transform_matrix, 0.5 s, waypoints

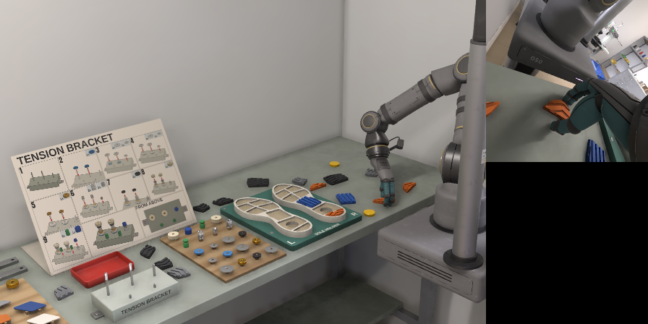R 298 6 13, 0 -1 -100, -82 58 0, 45, tips 12 11 105, 17 68 105, 3 68 105. Base. Camera -846 1410 844, 73 -57 -37, -63 -78 -4
matrix: -0.579 -0.815 -0.001 0.298 -0.815 0.579 -0.006 0.006 0.005 -0.002 -1.000 0.013; gripper: 0.045; thumb: 0.012 0.011 0.105; index: 0.017 0.068 0.105; middle: 0.003 0.068 0.105
base: 0.000 0.000 0.000

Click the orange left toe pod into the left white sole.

matrix: -0.579 -0.815 0.000 0.298 -0.815 0.579 -0.007 0.006 0.006 -0.004 -1.000 0.014; gripper: 0.021; thumb: 0.012 0.023 0.105; index: 0.017 0.055 0.105; middle: 0.003 0.056 0.105
